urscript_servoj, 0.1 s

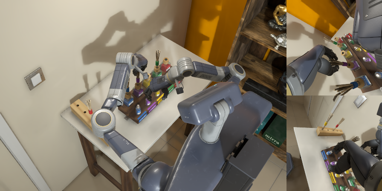R joints 70 76 -65 126 85 -82 12, 383 -180 204, 0 0 -100, 76 65 0, 47, tips 15 16 124, 23 78 125, 7 78 125, -10 41 66, -21 39 59. L joints -12 100 -88 47 106 -59 -37, 540 -222 240, 23 -3 -97, 0 100 -3, 17, tips 15 -30 124, 24 -62 126, 6 -62 125, -11 -43 56, -22 -42 51. Torso joints 533. Base. Camera -114 533 1382, 38 -46 -80, -76 -65 1
servoj([1.2243, 1.3244, -1.1409, 2.1985, 1.4761, -1.4275, 0.2029]) # right
rq_move(129) # right
set_thumb([0.015, 0.016, 0.124]) # right
set_index([0.023, 0.078, 0.125]) # right
set_middle([0.007, 0.078, 0.125]) # right
set_ring([-0.010, 0.041, 0.066]) # right
set_little([-0.021, 0.039, 0.059]) # right
servoj([-0.2150, 1.7408, -1.5362, 0.8208, 1.8570, -1.0224, -0.6401]) # left
rq_move(210) # left
set_thumb([0.015, -0.030, 0.124]) # left
set_index([0.024, -0.062, 0.126]) # left
set_middle([0.006, -0.062, 0.125]) # left
set_ring([-0.011, -0.043, 0.056]) # left
set_little([-0.022, -0.042, 0.051]) # left
set_torso([0.533])
set_base([0.000, 0.000, 0.0000])

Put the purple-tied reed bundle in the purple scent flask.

rq_move(128) # right
set_thumb([0.015, 0.015, 0.124]) # right
set_ring([-0.010, 0.040, 0.066]) # right
servoj([-0.2186, 1.7415, -1.5350, 0.8150, 1.8573, -1.0246, -0.6421]) # left
rq_move(168) # left
set_thumb([0.015, -0.021, 0.124]) # left
set_index([0.024, -0.073, 0.126]) # left
set_middle([0.006, -0.072, 0.125]) # left
set_ring([-0.010, -0.041, 0.059]) # left
set_little([-0.022, -0.040, 0.053]) # left
set_base([0.000, 0.000, -0.0004])
